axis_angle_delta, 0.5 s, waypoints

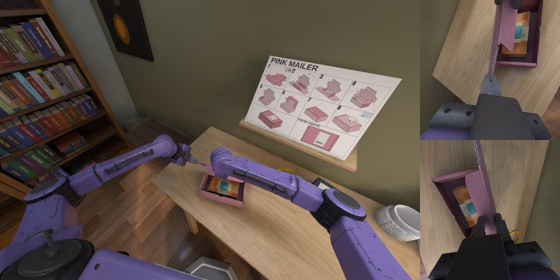R 508 30 181, 42 -5 -91, 90 -11 42, 27. L 541 195 165, 34 -47 -82, -90 10 -43, 2. Base. Camera 124 17 769, 69 16 -71, 22 -98 0

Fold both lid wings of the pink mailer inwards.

right position: 1.6 -0.2 -1.8; rotation: 0.18 0.96 -0.22 0.8; gripper: 0.0
left position: 0.2 0.0 0.0; rotation: -0.43 0.84 -0.33 1.4; gripper: 0.0
base: 0.0 0.0 0.0
